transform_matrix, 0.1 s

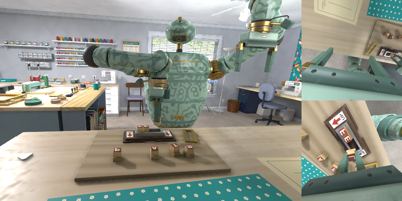R 414 -177 103, 1 0 -100, -95 31 -1, 21. L 464 159 302, -1 0 -100, 0 -100 0, 110. Base. Camera 994 -276 301, -97 12 -22, 11 99 3
right matrix: -0.308 -0.951 0.006 0.414 -0.951 0.308 -0.002 -0.177 0.000 -0.007 -1.000 0.103; gripper: 0.021
left matrix: 1.000 0.002 -0.006 0.464 0.002 -1.000 0.003 0.159 -0.006 -0.003 -1.000 0.302; gripper: 0.110
base: 0.000 0.000 0.000

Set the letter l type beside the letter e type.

right matrix: -0.036 -0.999 0.003 0.405 -0.999 0.036 -0.002 -0.192 0.002 -0.003 -1.000 0.098; gripper: 0.000
left matrix: 1.000 0.002 -0.005 0.464 0.002 -1.000 0.004 0.159 -0.005 -0.004 -1.000 0.303
